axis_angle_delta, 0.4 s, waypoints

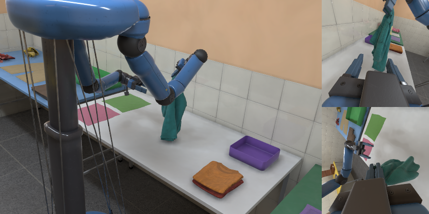R 593 -29 395, 0 74 -67, 58 -55 -60, 7. L 565 152 265, 25 -95 -19, -97 -25 2, 69. Base. Camera -753 -1111 953, 69 60 -40, 67 -74 5

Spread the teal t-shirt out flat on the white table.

right position: -0.1 0.2 0.0; rotation: 0.16 0.13 0.98 1.3
left position: 0.0 -0.1 0.1; rotation: -0.33 -0.81 -0.49 1.4
base: 0.0 0.0 0.0
